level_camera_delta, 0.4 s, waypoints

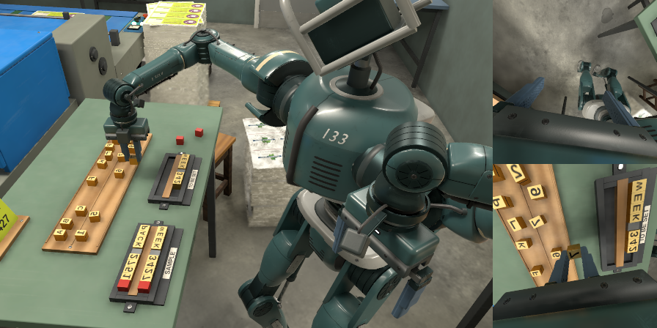R -306 678 881, 3 100 0, 100 -3 -2, 23. L 190 446 324, 0 100 0, -50 0 87, 110. Base. Camera 1639, 2 62 79, 100 -4 0

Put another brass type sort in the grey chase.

R589504446500503494492 L500500500 B500500500
